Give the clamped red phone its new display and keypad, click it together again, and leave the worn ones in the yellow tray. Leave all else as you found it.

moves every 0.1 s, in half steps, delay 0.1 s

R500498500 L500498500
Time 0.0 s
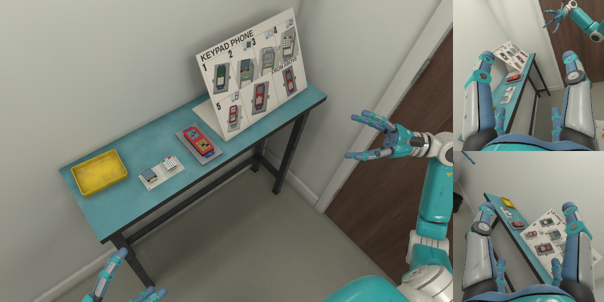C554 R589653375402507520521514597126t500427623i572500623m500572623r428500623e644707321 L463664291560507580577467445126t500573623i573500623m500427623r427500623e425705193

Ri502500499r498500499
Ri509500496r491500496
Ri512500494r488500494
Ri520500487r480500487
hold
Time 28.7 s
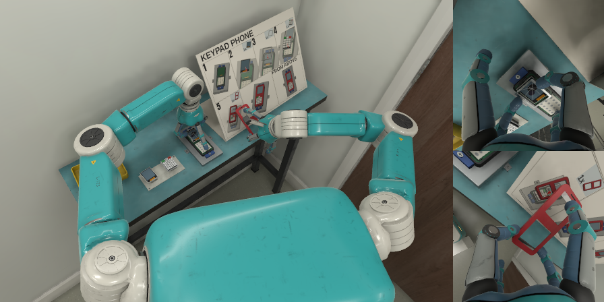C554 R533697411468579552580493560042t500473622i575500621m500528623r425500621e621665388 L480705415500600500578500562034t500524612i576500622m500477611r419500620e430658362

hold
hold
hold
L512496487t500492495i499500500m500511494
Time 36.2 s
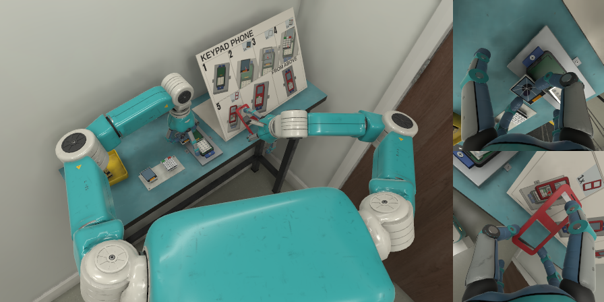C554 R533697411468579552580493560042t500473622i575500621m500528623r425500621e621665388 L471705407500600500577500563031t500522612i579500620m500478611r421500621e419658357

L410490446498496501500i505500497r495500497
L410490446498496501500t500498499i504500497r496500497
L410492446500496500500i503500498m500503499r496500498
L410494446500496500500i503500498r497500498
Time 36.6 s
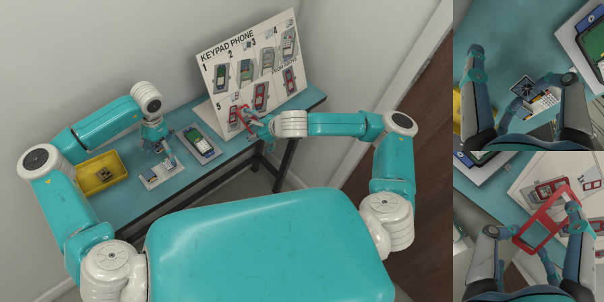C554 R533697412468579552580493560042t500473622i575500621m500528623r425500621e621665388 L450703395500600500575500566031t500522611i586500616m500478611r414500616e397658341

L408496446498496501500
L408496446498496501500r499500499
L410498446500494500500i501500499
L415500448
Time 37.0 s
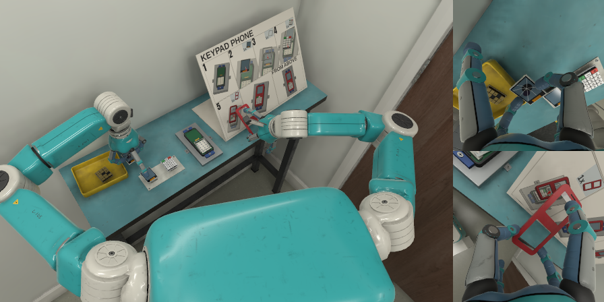C554 R533697412468579552580493560042t500473622i575500621m500528623r425500621e621665388 L432703385500600499573501568031t500522611i588500615m500478611r412500615e387656329

L424500455500496500500i501500499r499500499
L436498463
L452498472499498503500
L467498477
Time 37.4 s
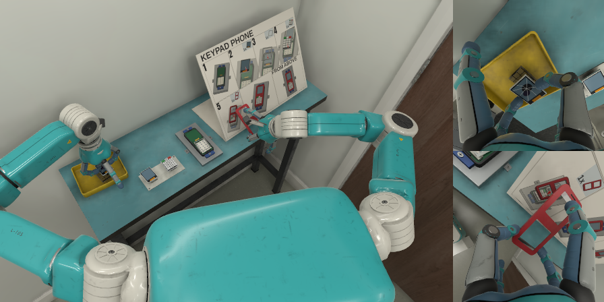C554 R533697411468579552580493560042t500473622i575500621m500528623r425500621e621665388 L415703375500600500571500570031t500522611i589500614m500478611r411500614e379651311

L482498488
hold
hold
hold
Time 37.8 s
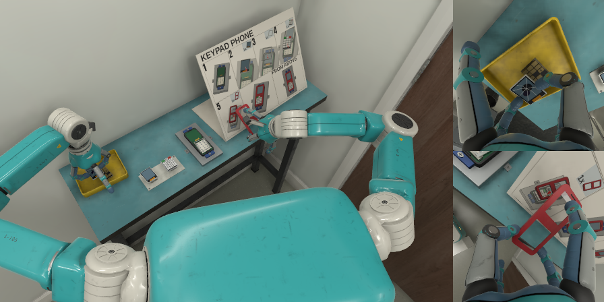C554 R533697411468579552580493560042t500473622i575500621m500528623r425500621e621665388 L411703373499600499571501570031t500522611i589500614m500478611r411500614e378650308

hold
hold
L499508498501498497500
L499518498
Rt500516493m500474488 L499526498
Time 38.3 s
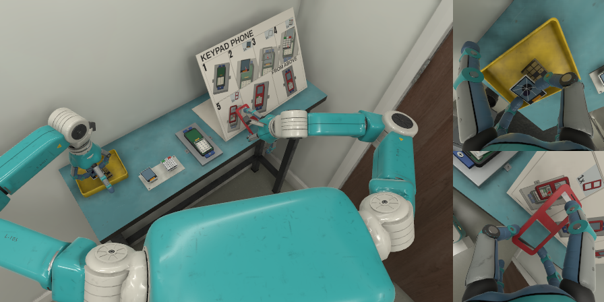C554 R533697411468579552580493560042t500473622i575500621m500528623r425500621e621665388 L411704373500600499571501571031t500522611i589500614m500478611r411500614e378650308

L501526497
L501522497
L501514497
L501506497
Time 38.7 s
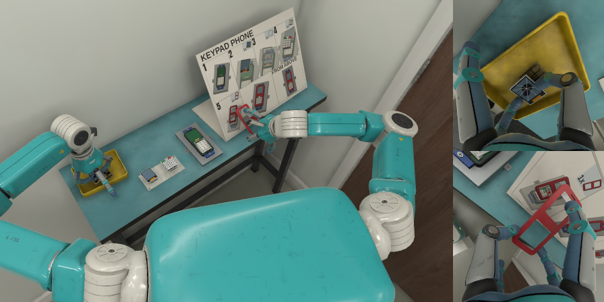C554 R533697411468579552580493560042t500473622i575500621m500528623r425500621e621665388 L411710372500600500570500571031t500522611i589500614m500478611r411500614e378653308

Lt500499499m500502499
L500498500m500501500
Lt500501500m500499500
Lt500502500m500498500
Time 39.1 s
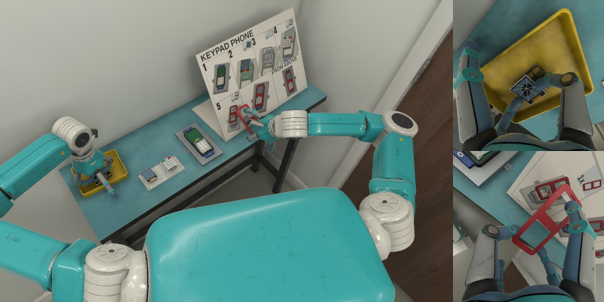C554 R533697411468579552580493560042t500473622i575500621m500528623r425500621e621665388 L411711372500600500570500571031t500522611i589500614m500478612r411500614e378653308

Lt500503501m500497500
Lm500497500
Lt500501500i504500497r496500497
Li505500496r495500496
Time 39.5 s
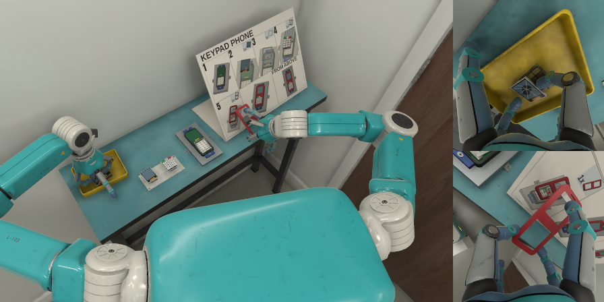C554 R533697411468579552580493560042t500473622i575500621m500528623r425500621e621665388 L411711373500600500570500571036t500525612i589500614m500475612r411500614e378653308

Li506500496r495500496
Li504500497r496500497
hold
Li501500499
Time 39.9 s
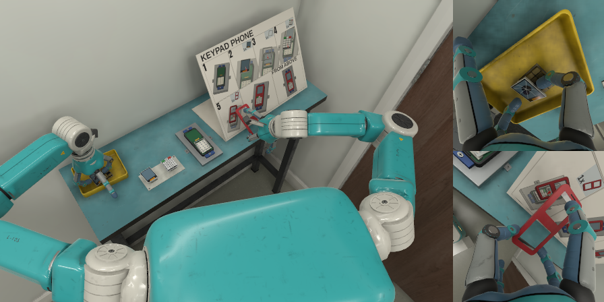C554 R533697411468579552580493560042t500473622i575500621m500528623r425500621e621665388 L411711373500600500570500571037t500525611i596500609m500475612r404500609e378653308

hold
L501494497
L501478497
L502464499
L506460500
L513464499
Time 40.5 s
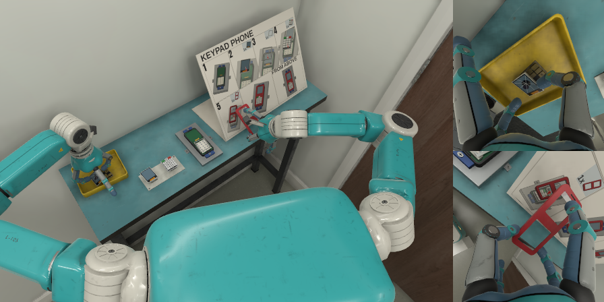C554 R533697411468579552580493560042t500473622i575500621m500528623r425500621e621665388 L412705373500600500570500571037t500525611i596500609m500475612r404500609e378651308

L526474500
L544482502500502500500
L562490503500504500500
L578498506500504500500
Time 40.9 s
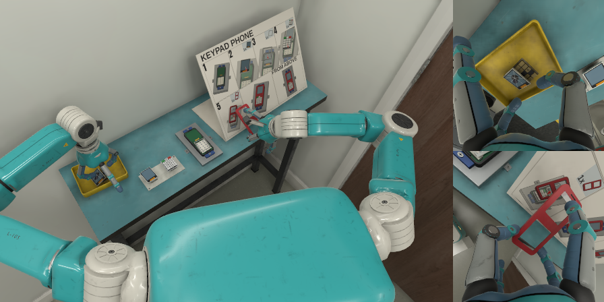C554 R533697411468579552580493560042t500473622i575500621m500528623r425500621e621665388 L421701373500600500571500570037t500525611i596500609m500475612r404500609e380651313

L591504507500504500500
L597508507500504500500
L590508505500504500500
L575506505500504500500
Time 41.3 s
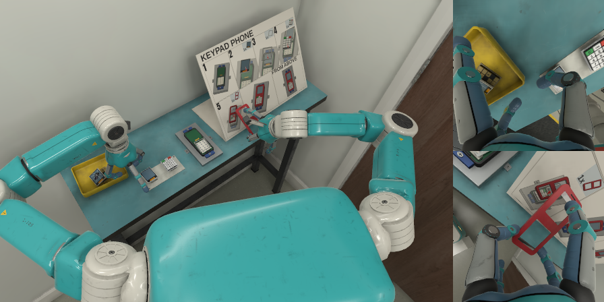C554 R533697411468579552580493560042t500473622i575500621m500528623r425500621e621665388 L440703375500600500573500568037t500525611i596500609m500475612r404500609e386657327

L557504503
L542502503
L522500500
L508498499
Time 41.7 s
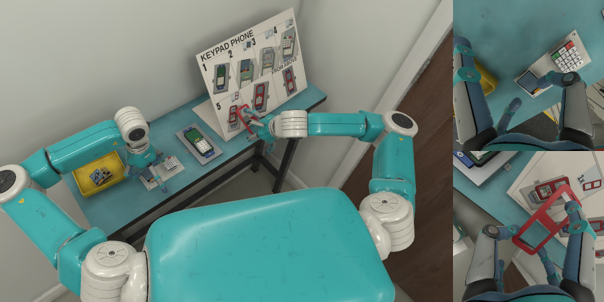C554 R533697411468579552580493560042t500473622i575500621m500528623r425500621e621665388 L449704375500600500574501567037t500525611i596500609m500475612r404500609e391659333

hold
hold
L499506498
L499516498
L499522496
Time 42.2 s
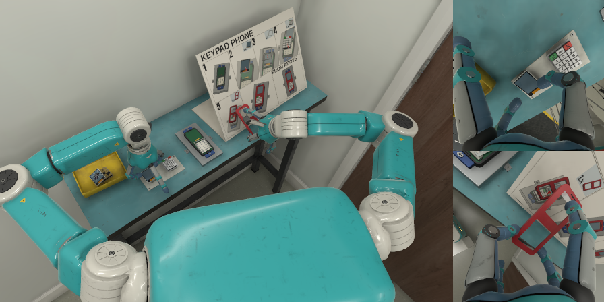C554 R533697411468579552580493560042t500473622i575500621m500528623r425500621e621665388 L449706375500600500574500567037t500525611i596500609m500475612r404500609e391660333

L501522497
L501518497
L501510497
L499504498
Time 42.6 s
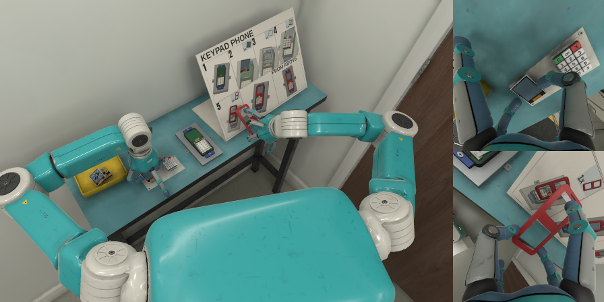C554 R533697411468579552580493560042t500473622i575500621m500528623r425500621e621665388 L449710375500600500574500567037t500525611i596500609m500475612r404500609e391662333

hold
hold
hold
Lt500495500m500506500
hold
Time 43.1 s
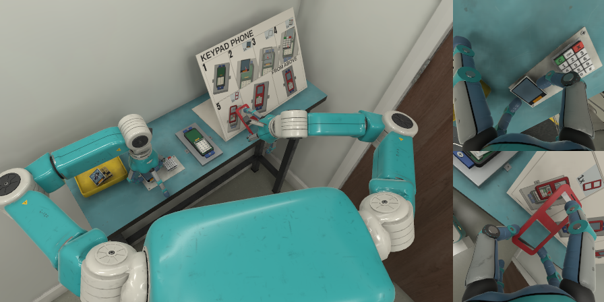C554 R533697411468579552580493560042t500473622i575500621m500528623r425500621e621665388 L449711375500600500574500567035t500524611i596500609m500476612r404500609e391662333

hold
Lt500500499m500503498
Lt500498498i497500503m500506496r503500503
Lt500497497i495500504r505500504
L501496497t500496498i495500504m500506497r505500504
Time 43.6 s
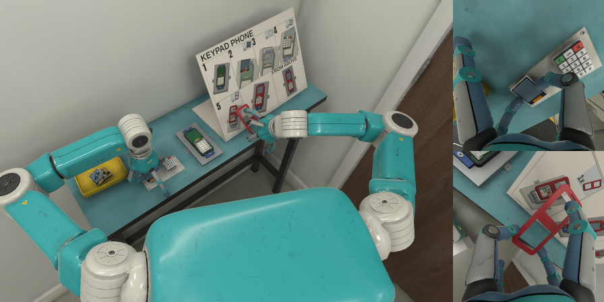C554 R533697411468579552580493560042t500473622i575500621m500528623r425500621e621665388 L449710375500600500574500567031t500523611i594500610m500478611r406500611e391662333

L501490497i495500504r505500504
L500482500i495500504r505500504
L500480500i495500504r506500504
L502480499i494500504
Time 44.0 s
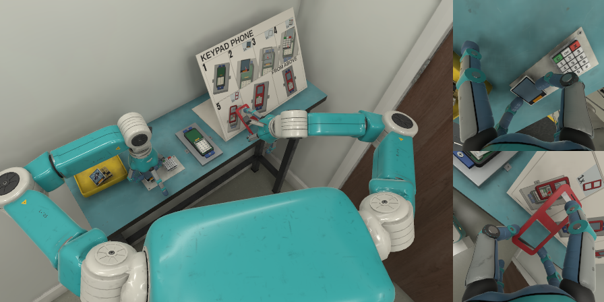C554 R533697411468579552580493560042t500473622i575500621m500528623r425500621e621665388 L449708375500600500574500567031t500523611i588500615m500478611r413500616e391661333

L501480497
L501484497i498500501m500505498r504500502
L499490498i498500501r504500502
Li497500501r505500502
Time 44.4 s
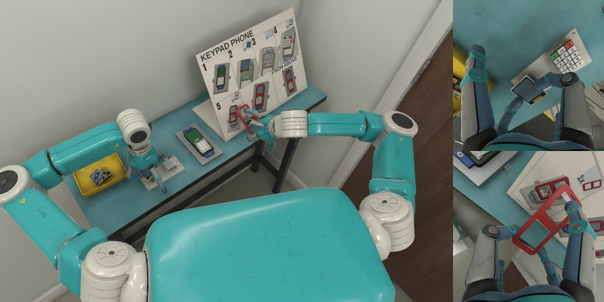C554 R533697411468579552580493560042t500473622i575500621m500528623r425500621e621665388 L449705375500600500574500567031t500522611i584500618m500478611r418500618e391660333

hold
Li497500502m500506497r502500501
L507496506t500497499i499500501m500505498r499500500
L517496517500502500500t500498499i501500500m500504498r498500499
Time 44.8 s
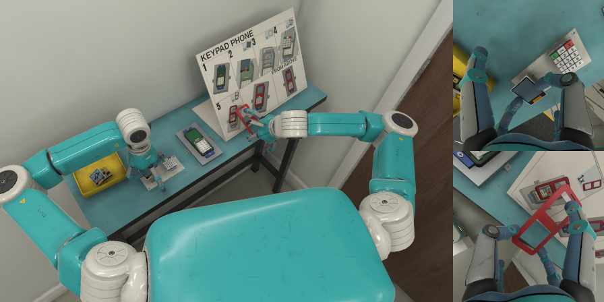C554 R533696411468579552580493560042t500473622i575500621m500528623r425500621e621665388 L450705375500600500574500567031t500522611i581500620m500478611r420500620e391660334

L528494532i502500498r497500498
L537492544500502500500i504500498m500503499r496500498
L547492552500502500500i504500497r495500498
L555494562500504500500i504500497r495500498
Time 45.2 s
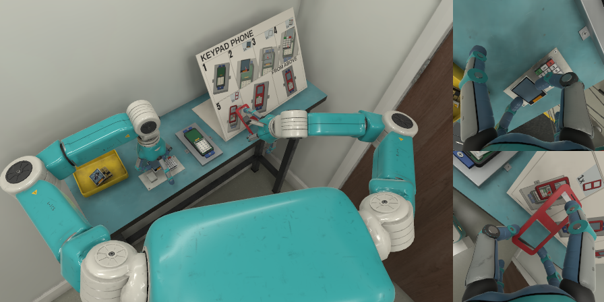C554 R533697411469579552580493560042t500473622i575500621m500528623r425500621e621665388 L457704384500600499575501566031t500522611i584500618m500478612r416500617e399660343

L560494569t500499499i503500498r497500498
L560498571503504501500i503500498r497500498
L560500569503504501500i503500498m500502499r496500497
L556504566500504500500
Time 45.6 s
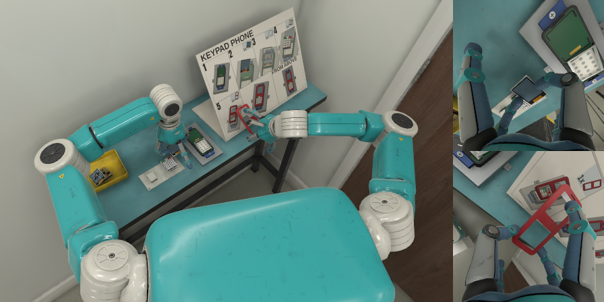C554 R533697411469579552580493560042t500473622i575500621m500528623r425500621e621665388 L470705400499600499577501564031t500523611i588500615m500479612r412500616e414660355

L551506559
L543504550502502499500
L532502537
L523502525503502501500
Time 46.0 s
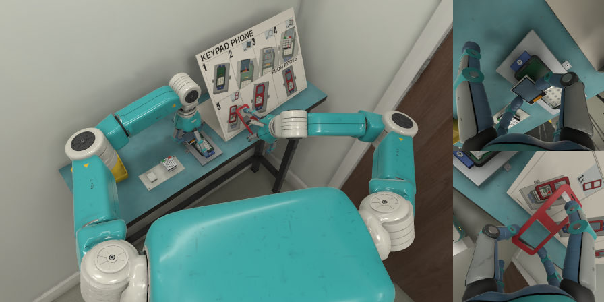C554 R533697411468579552580493560042t500473622i575500621m500528623r425500621e621665388 L479706411500600499578501562031t500523611i589500614m500478612r409500613e427659361

L515500516
hold
hold
hold
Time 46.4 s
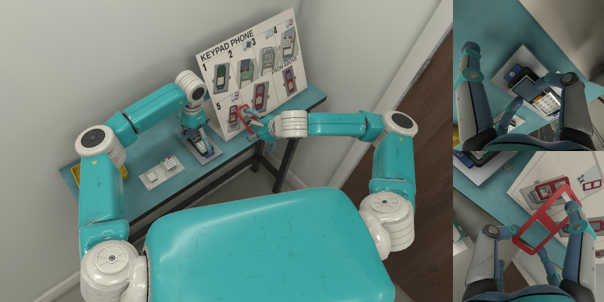C554 R533697411468579552580493560042t500473622i575500621m500528623r425500621e621665388 L481706413499600500579501562031t500523611i589500614m500478612r409500613e430659362

L500500500
L500504500498500501500
L499506498
L501506497
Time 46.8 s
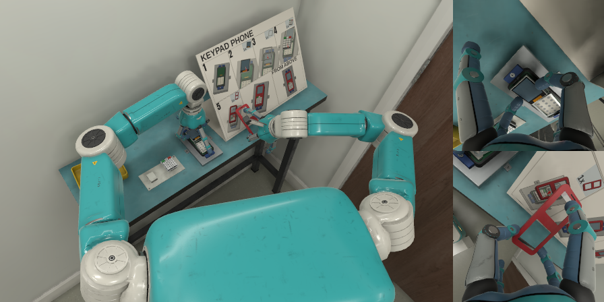C554 R533697411468579552580493560042t500473622i575500621m500528623r425500621e621665388 L481708413499600499579502562031t500523611i589500614m500478612r409500613e431659362

hold
hold
hold
Lt500499500m500501500
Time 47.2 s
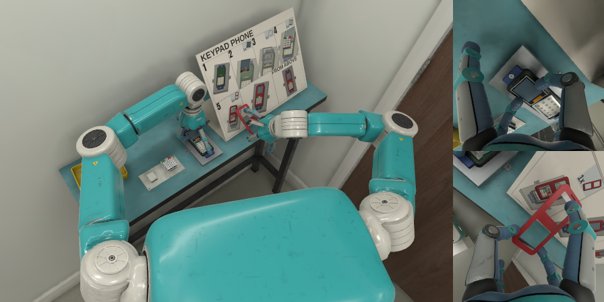C554 R533697411468579552580493560042t500473622i575500621m500528623r425500621e621665388 L481708413499600499579502562031t500523611i589500614m500478611r409500613e431659362

Lt500501500m500501500
Lt500502500m500498500
Lt500503500m500497500
Lm500496500
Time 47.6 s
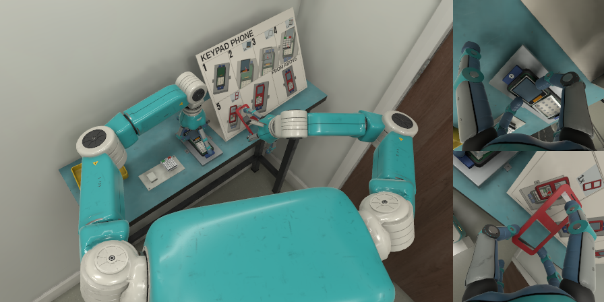C554 R533697411468579552580493560042t500473622i575500621m500528623r425500621e621665388 L481708413499600499579502562034t500524611i589500614m500477611r409500613e431659362

Li502500499r499500499
Li504500497r497500498
Li505500496r496500497
L499490498i505500496
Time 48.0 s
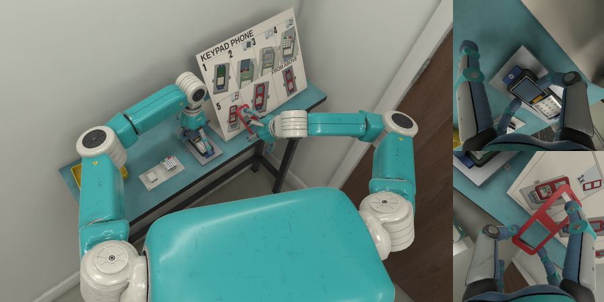C554 R533697411468579552580493560042t500473622i575500621m500528623r425500621e621665388 L481708413499600499579502562038t500526611i592500612m500475611r407500611e431659362

L499478498r497500497
L503472492t500501500m500499500
L508478482i501500499r497500497
L510486472
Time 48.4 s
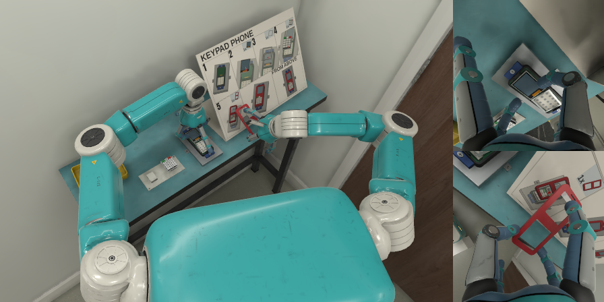C554 R533697411468579552580493560042t500473622i575500621m500528623r425500621e621665388 L482704411499600499579502562039t500526611i596500609m500474611r406500611e430658362

L514494464
L520498464501500497500
L522500468
L523500478
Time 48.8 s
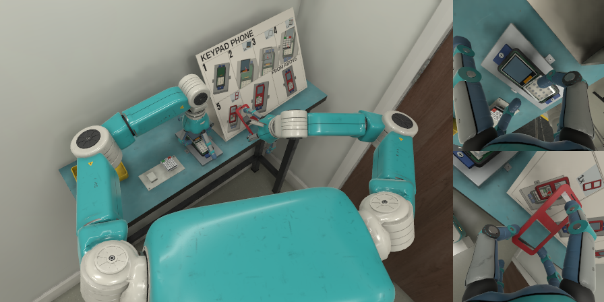C554 R533697411468579552580493560042t500473622i575500621m500528623r425500621e621665388 L485704405500600500579501562039t500527611i596500608m500474612r406500611e428658362

L525500486
L521498494
hold
L504496499
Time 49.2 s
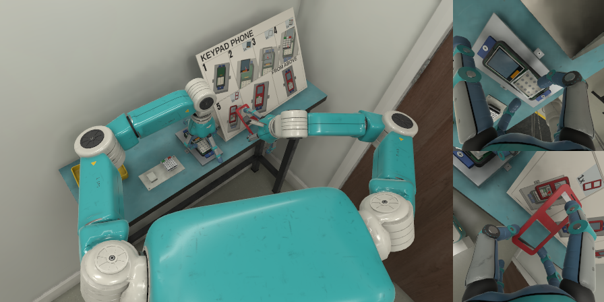C554 R533697411468579552580493560042t500473622i575500621m500528623r425500621e621665388 L489704403500600499579501562040t500527611i596500608m500474612r406500611e430659362

hold
hold
Rt500516494m500473487 L499498498
L499500498
L499508498
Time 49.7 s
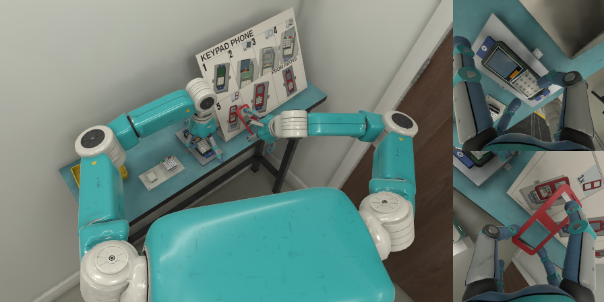C554 R533697411468579552580493560042t500472623i575500621m500528623r425500621e621665388 L489705403500600499579501562040t500527611i596500608m500474612r406500611e430659362

L499514498
L499516498
L500512500
L500506500
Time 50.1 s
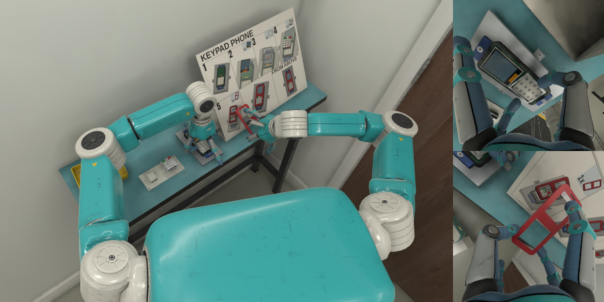C554 R533697411468579552580493560042t500472623i575500621m500527623r425500621e621665388 L489708403500600499579501562040t500527611i596500608m500474612r406500611e430661362

hold
hold
Rm500475488 Lt500495500m500504500r498500498
Lm500505500
Lt500495500m500505500
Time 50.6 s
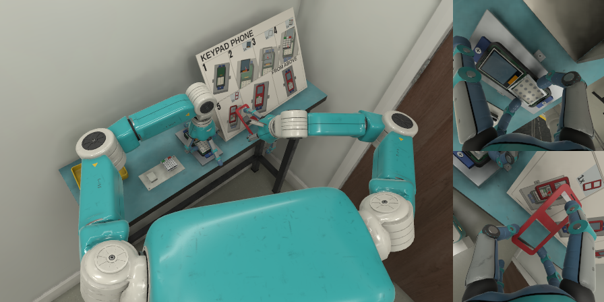C554 R533697411468579552580493560042t500472623i575500621m500527623r425500621e621665388 L489708403500600499579501562036t500524611i596500608m500475611r406500611e430661362

Lt500499499i499500501m500503498
Lt500497497i495500504m500506496r500500499
Lr503500502
Lt500496498i495500504m500506497r504500503
L501492497i495500504r503500502
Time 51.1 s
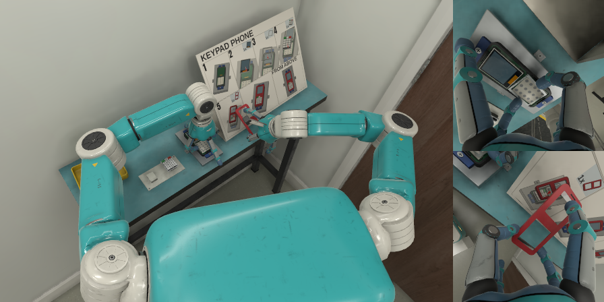C554 R533697411468579552580493560042t500472623i575500621m500527623r425500621e621665388 L489708403500600499579501562035t500524611i592500612m500476611r411500614e430661362

L501488497i495500504
L500484500i494500504r499500499
L499486498i494500504
L499490498
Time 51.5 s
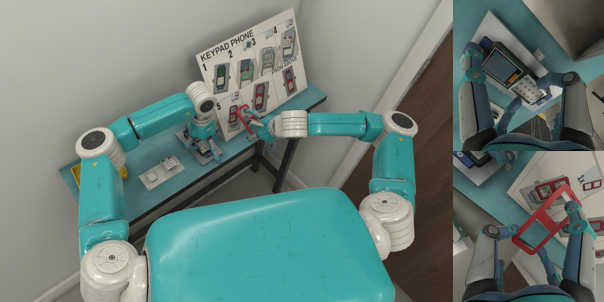C554 R533697411468579552580493560042t500472623i575500621m500527623r425500621e621665388 L489706403500600499579500562035t500524611i586500616m500476611r416500618e430660362

Li495500503r497500498
hold
hold
L490496506m500505498
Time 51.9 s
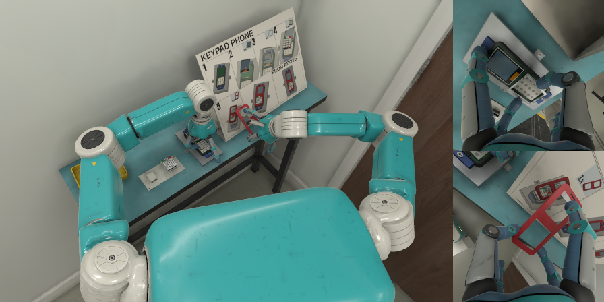C554 R533697411468579552580493560042t500472623i575500621m500527623r425500621e621665388 L489706403500600499579501562035t500524611i581500619m500476611r415500618e430660362

L475496514t500497499r497500498
L469496521i502500499m500504499r496500497
L470496523i503500498
L477496522i504500498r496500497
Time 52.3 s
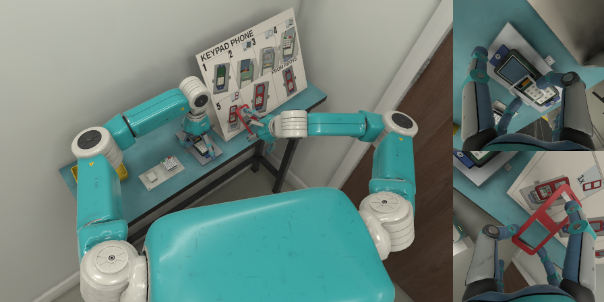C554 R533697411468579552580493560042t500472623i575500621m500527623r425500621e621665388 L484706407500600499579501562035t500524611i582500619m500476611r414500617e428659361

L483498522t500498499i503500498
L492500523i503500498
L499502520r497500497
L502500510
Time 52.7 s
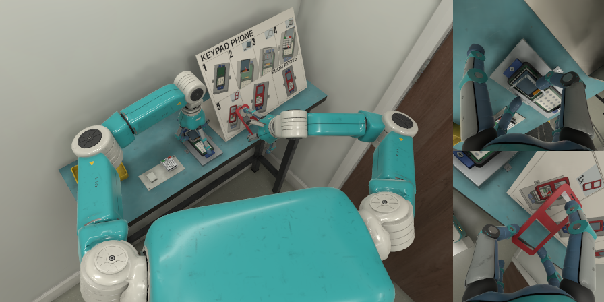C554 R533697411468579552580493560042t500472623i575500621m500527623r425500621e621665388 L481706412500600499579501562035t500524611i586500617m500476612r412500615e430658362

L503498501503498501500i502500499
Lm500503499
L499498498500500500500i501500499r496500497
Li502500499
